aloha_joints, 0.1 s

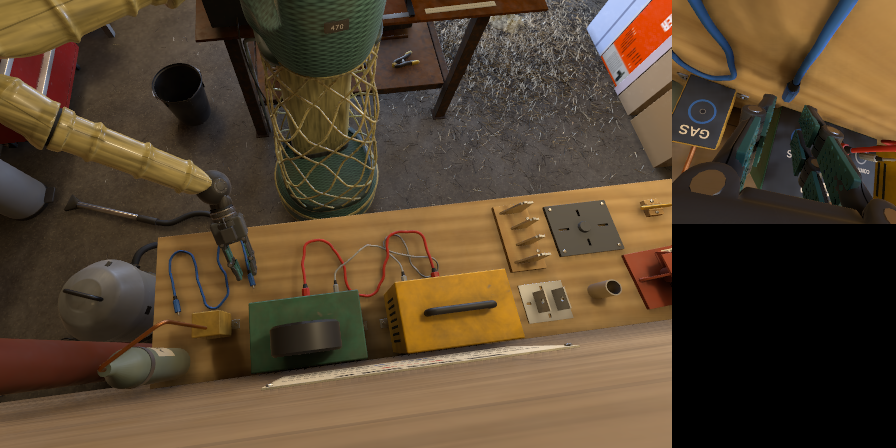R joints 112 62 17 128 -19 51 -54, 632 -363 55, 82 8 -56, -10 100 0, 28. Torso joints 788. Camera 890 -181 974, -33 9 -94, 25 97 0
[1.954, 1.077, 0.303, 2.239, -0.332, 0.890, -0.947, 0.25, 0.788]

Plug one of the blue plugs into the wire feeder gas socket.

[1.896, 1.060, 0.339, 2.203, -0.350, 0.892, -0.925, 0.25, 0.787]
